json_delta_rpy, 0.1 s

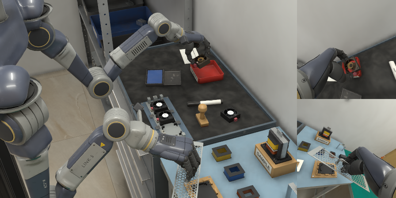R 469 -215 152, 33 -9 -94, 91 -23 34, 0, tips 15 48 121, 21 53 126, 5 48 123, -13 48 121, -29 50 110. L 637 360 129, 22 5 -97, -91 -35 -22, 46, tips 15 -16 124, 24 -76 125, 7 -77 125, -10 -43 56, -22 -42 51. Base. Camera 304 -918 928, 8 79 -60, 99 -14 -6

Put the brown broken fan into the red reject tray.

{"right": {"position": {"x": 0.1, "y": 0.3, "z": 0.0}}, "left": {"position": {"x": 10.5, "y": 17.2, "z": -6.0}, "rotation": {"roll": -0.8, "pitch": 3.4, "yaw": 0.8}, "grip": 0.32, "middle": {"middle_x": -0.9, "middle_y": 1.1, "middle_z": 0.1}}}
